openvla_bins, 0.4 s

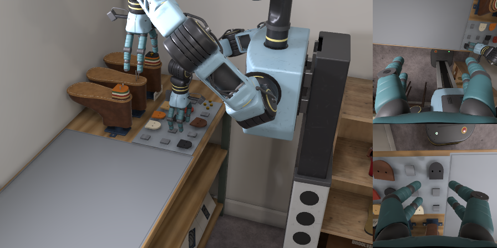R -24 -5 1855, -3 84 54, -34 50 -80, 51, tips 19 -33 131, 19 34 131, -19 34 131, -19 -34 131. L -123 -185 1413, -2 84 53, 26 -51 82, 112, tips 19 66 131, 19 -66 131, -19 -66 131, -19 66 131. Base. Camera 1088, 2 -84 -54

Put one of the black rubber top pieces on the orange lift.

134 147 136 128 128 128 117 128 128 128 128 128 128 128 128 128 128 128 128 128 128 128 128 128 128 255 128 128 128 128 128 128 128 128 128 128 128 128 128 128 128
